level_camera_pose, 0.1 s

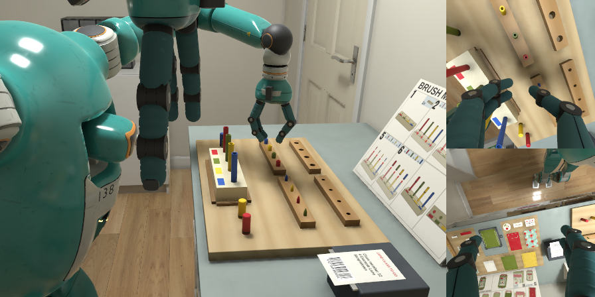R -44 120 336, 1 100 0, 4 0 100, 126, tips 0 -75 146, 12 74 147, -12 74 147. L 125 357 976, 0 100 -1, 91 0 -42, 26, tips 0 22 145, 12 -20 146, -12 -21 146. Base. Camera 493, 1 37 93, 100 -1 0
R489530334501600500504500600126t500500500i500500500m500500500 L531589494500600499591500458026t500500500i500500500m500500500 B500500500

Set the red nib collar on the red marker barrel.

R489530334500600500504500600126 L536595500500600500591500458026
